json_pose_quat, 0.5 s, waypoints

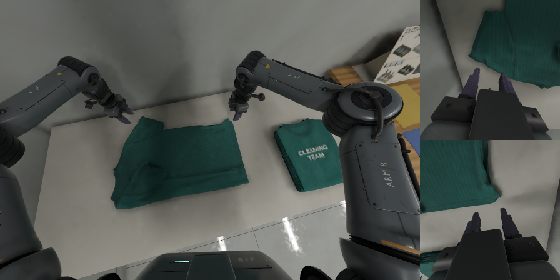R 595 -138 120, 0 6 -100, 98 18 1, 47. L 590 399 118, 0 -5 -100, -100 5 0, 45. Base. Camera 216 -2 735, 36 -1 -93, -3 -100 0
{"right": {"position": [0.595, -0.138, 0.120], "rotation": [0.020, -0.640, -0.768, -0.020], "gripper": 0.047}, "left": {"position": [0.590, 0.399, 0.118], "rotation": [0.020, 0.687, -0.726, 0.019], "gripper": 0.045}, "base": [0.000, 0.000, 0.000]}

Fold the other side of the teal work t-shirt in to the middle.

{"right": {"position": [0.599, -0.133, 0.104], "rotation": [0.017, -0.640, -0.768, -0.016]}, "left": {"position": [0.602, 0.390, 0.103], "rotation": [0.018, 0.679, -0.734, 0.015], "gripper": 0.048}}
